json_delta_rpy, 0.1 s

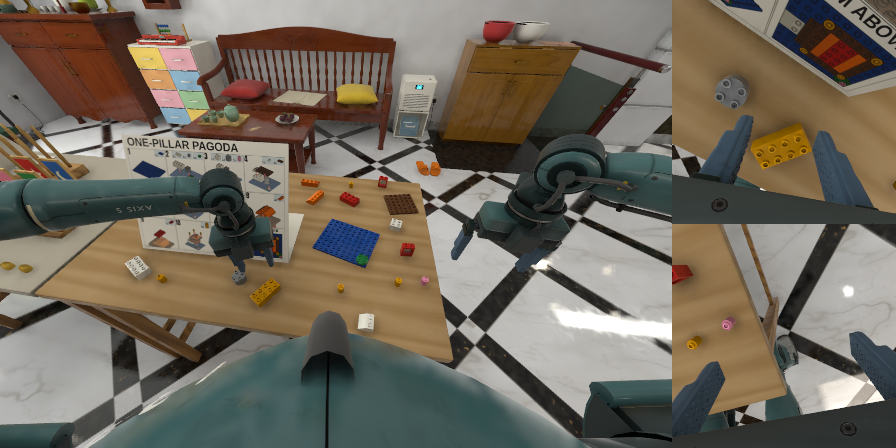R 358 -307 145, 0 0 -100, -26 -97 0, 110. L 409 175 71, 1 -1 -100, 20 -98 1, 54. Base. Head -1 46. Camera 110 -2 508, 69 -2 -72, -3 -100 0

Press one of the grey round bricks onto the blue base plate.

{"left": {"position": {"x": -3.4, "y": 14.1, "z": -3.2}, "rotation": {"roll": 0.3, "pitch": -0.2, "yaw": 2.1}}}
